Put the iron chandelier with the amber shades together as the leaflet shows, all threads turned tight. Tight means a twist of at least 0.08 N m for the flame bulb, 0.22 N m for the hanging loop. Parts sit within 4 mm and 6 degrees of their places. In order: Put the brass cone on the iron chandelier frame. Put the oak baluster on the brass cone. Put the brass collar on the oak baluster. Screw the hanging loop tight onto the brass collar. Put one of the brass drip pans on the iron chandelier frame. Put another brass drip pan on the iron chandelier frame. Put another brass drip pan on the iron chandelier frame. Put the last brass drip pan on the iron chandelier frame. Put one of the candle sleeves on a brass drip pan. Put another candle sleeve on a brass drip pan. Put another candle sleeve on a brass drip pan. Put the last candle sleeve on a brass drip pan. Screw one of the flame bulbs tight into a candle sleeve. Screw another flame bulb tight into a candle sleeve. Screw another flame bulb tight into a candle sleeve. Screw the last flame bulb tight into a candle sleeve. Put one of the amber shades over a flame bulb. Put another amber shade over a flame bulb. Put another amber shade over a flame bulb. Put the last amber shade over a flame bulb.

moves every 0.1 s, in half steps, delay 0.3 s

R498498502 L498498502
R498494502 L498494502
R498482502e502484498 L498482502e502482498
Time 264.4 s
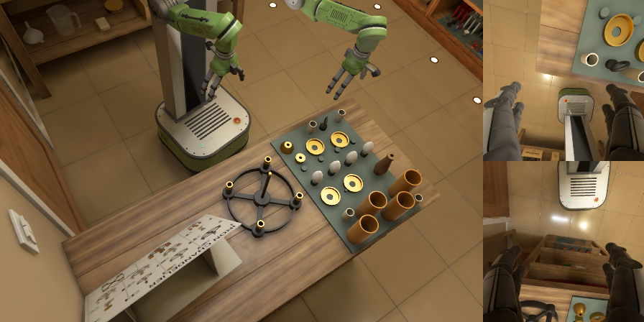C561 R507759473500600500574500567126t518426647i518574647m482574647r482426647e456723525 L618759482500600500426500433126t518574647i518426647m482426647r482574647e571711541

R498466502e502468498 L498464502e502466498
R500452502e504458498 L500450502e502456498
R498450502e502458498 L498450502e502454498
R498454502e502456498 L498454502e502454498
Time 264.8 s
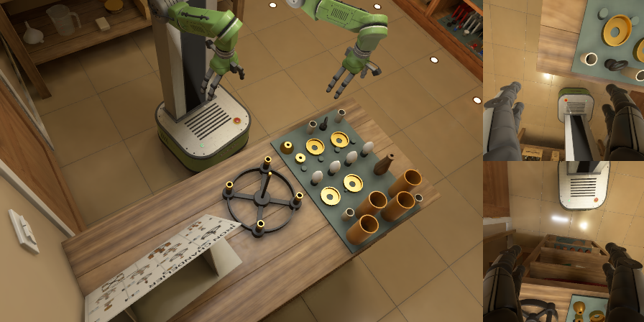C561 R507756473500600500574500567126t518426647i518574647m482574647r482426647e456722525 L618756482500600500426500433126t518574647i518426647m482426647r482574647e571710541

R498456502e502458498 L498454502e502456498
R500454500e502458498 L500454502e502456498
R500456500e502456498 L500456500e502456498
R498468502e500462500 L498468502e500462500
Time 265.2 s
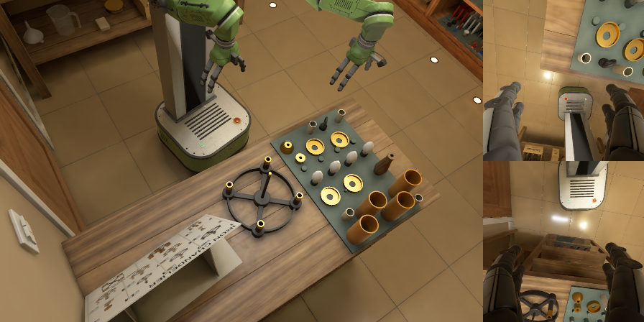C561 R507746473500600500574500567126t518426647i518574647m482574647r482426647e456712524 L618746483500600500426500433126t518574647i518426647m482426647r482574647e571700541

R498484502e500480500 L498482502e500478500
L498494502
hold
hold
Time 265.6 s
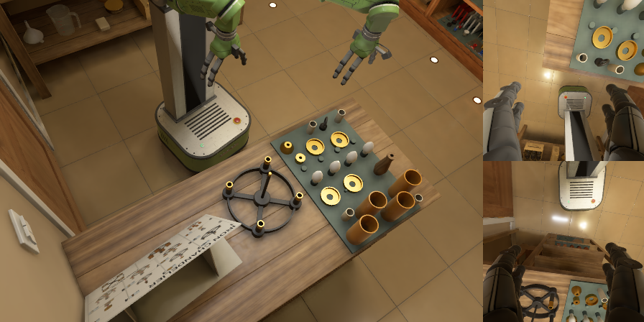C561 R507738473500600500574500567126t518426647i518574647m482574647r482426647e456703524 L618738482500600500426500433126t518574647i518426647m482426647r482574647e571691541

hold
R502520504490498490500t500502500i500499500m500499500r500501500 L490478504
R502544506481498480500t500507500i500493500m500493500r500507500 L480462507500496500500
R494560514477498479500t500512500i500488500m500488500r500512500 L468464507500484500500
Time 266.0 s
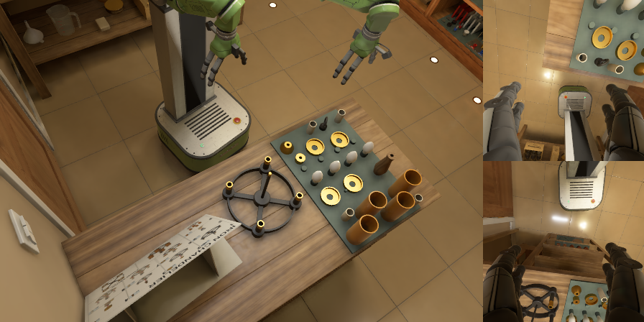C561 R507738473500600500574500567126t518426647i518574647m482574647r482426647e456702524 L618738482500600500426500433126t518574647i518426647m482426647r482574647e571690541

R487566520477498479500t500511500i500489500m500489500r500511500 L462472509500474500500t500499500i500501500m500501500r500499500
R471572535479498481500t500509499i500490499m500490499r500510499 L458480507500468500500t500493500i500507500m500507500r500493500
R453574551486498486500t500506500i500489500m500489500r500511500e400492597 L456486505500464500500t500488500i500512500m500512500r500488500
R444576559492498492500t500504500i500489500m500489500r500511500 L456494505502462502500t500489500i500511500m500511500r500489500
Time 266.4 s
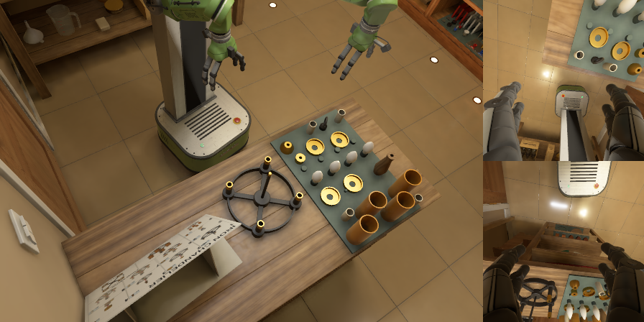C561 R507748474513598487573500568113t518436647i518564647m482564647r482436647e451717529 L614732483500600500431500427126t518574647i518426647m482426647r482574647e568688542

R442578562496500494500t500505500i500488500m500488500r500512500 L456496505502462502500t500491500i500511500m500511500r500489500e476488513
R445582557502500500500t500507500i500490500m500490500r500510500 L456498503500462500500t500494500i500511500m500511500r500489500
R451586551508498508500t500508500i500496500m500496500r500504500 L456500501500464500500t500495500i500511500m500511500r500489500e474494515
R459592545512496516500t500509500i500497500m500497500r500503500 L456502499500464502500t500495500i500511500m500511500r500489500
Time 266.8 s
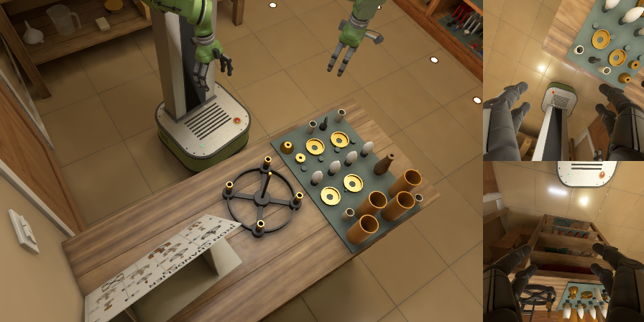C561 R498763484522595478572499569092t518444647i518551647m482551647r482449647e432719547 L605729484500600500453500412107t518562647i518438647m482438647r482562647e563689544

R465598541517494520500t500498500i500497500m500497500r500503500 L456504499500462502500t500493500i500511500m500511500r500489500
R471600535516496518500t500506500i500483498m500483498r500517498 L456506501500462500500t500492500i500511500m500511500r500489500
R473602531514496516500t500501500i500499500m500499500r500501500 L456506501502464500500t500492500i500505500m500505500r500495500
R477604527512496512500t500505500 L454506503502464502500t500492500i500505500m500505500r500495500
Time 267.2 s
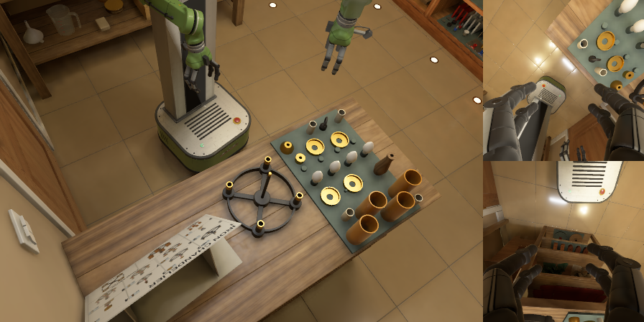C561 R488783495515598485571500571075t518454647i518544647m482544647r482456647e422715555 L595729484500600500480500402087t518554647i518451647m482451647r482549647e558688547

R481604523508498510500 L454506503500462500500t500491500i500504500m500504500r500496500
R483604520506498508500e506514484 L456508505500462500500t500501500i500502500m500502500r500498500e478510513
R482602518506498506500e522524481 L456508505500464502500t500493499i500516498m500516498r500484498e480506513
R486588514504500504500 L456508505500464502500t500497500i500501500m500501500r500499500
